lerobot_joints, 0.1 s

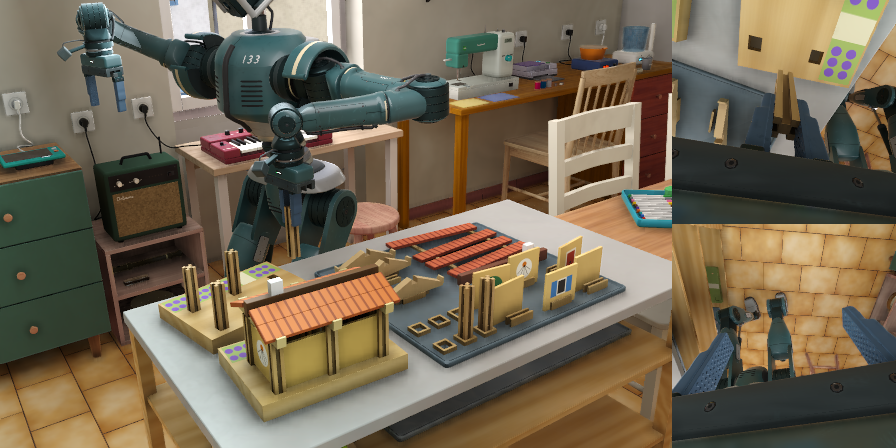R joints 129 57 -103 120 -62 97 -118, 350 -225 355, 0 0 -100, 0 -100 0, 110. L joints 71 89 -75 128 -92 87 31, 320 367 178, -1 0 -100, -13 -99 0, 19. Torso joints 409. Base. Camera 1275 1344 718, -69 -62 -38, -65 76 -4
{"right_j1.pos": 129.1, "right_j2.pos": 57.1, "right_j3.pos": -103.1, "right_j4.pos": 119.9, "right_j5.pos": -62.0, "right_j6.pos": 97.1, "right_j7.pos": -117.9, "right_grip.pos": 100, "left_j1.pos": 71.4, "left_j2.pos": 89.1, "left_j3.pos": -75.2, "left_j4.pos": 127.7, "left_j5.pos": -92.3, "left_j6.pos": 87.5, "left_j7.pos": 30.9, "left_grip.pos": 18, "t1.pos": 409.2, "forward.pos": 0.0, "left.pos": 0.0, "turn_left.pos": 0.0}

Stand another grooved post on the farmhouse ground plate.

{"right_j1.pos": 129.1, "right_j2.pos": 57.1, "right_j3.pos": -103.1, "right_j4.pos": 119.9, "right_j5.pos": -62.0, "right_j6.pos": 97.1, "right_j7.pos": -117.9, "right_grip.pos": 100, "left_j1.pos": 70.2, "left_j2.pos": 81.1, "left_j3.pos": -75.4, "left_j4.pos": 127.9, "left_j5.pos": -94.8, "left_j6.pos": 87.9, "left_j7.pos": 39.8, "left_grip.pos": 0, "t1.pos": 409.2, "forward.pos": -0.1, "left.pos": 0.0, "turn_left.pos": 0.0}
